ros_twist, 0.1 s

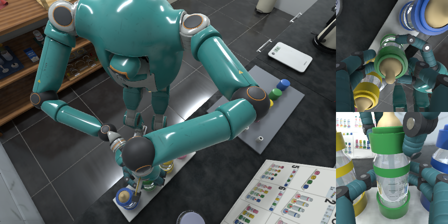R 517 149 880, 59 81 -8, 81 -59 1, 46, tips 0 -32 145, 12 32 146, -12 32 146. L 521 151 936, 1 -1 -100, -6 -100 1, 53, tips 0 36 146, 12 -34 147, -12 -34 147. Base. Camera 624 222 1536, -51 -6 -86, -17 99 3

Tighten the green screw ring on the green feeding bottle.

right_twist: {linear: {x: 0.000, y: 0.000, z: 0.000}, angular: {x: 0.00, y: 0.00, z: 0.00}}
right_gripper: {position: 0.031}
right_thumb: {thumb_x: 0.000, thumb_y: 0.000, thumb_z: 0.000}
right_index: {index_x: 0.000, index_y: 0.000, index_z: 0.000}
right_middle: {middle_x: 0.000, middle_y: 0.000, middle_z: 0.000}
left_twist: {linear: {x: 0.000, y: 0.000, z: 0.000}, angular: {x: 0.00, y: 0.00, z: 0.00}}
left_gripper: {position: 0.050}
left_thumb: {thumb_x: 0.000, thumb_y: -0.019, thumb_z: 0.000}
left_index: {index_x: 0.000, index_y: 0.027, index_z: 0.000}
left_middle: {middle_x: 0.000, middle_y: 0.027, middle_z: 0.000}
cmd_vel: {linear: {x: 0.000, y: 0.000}, angular: {z: 0.00}}
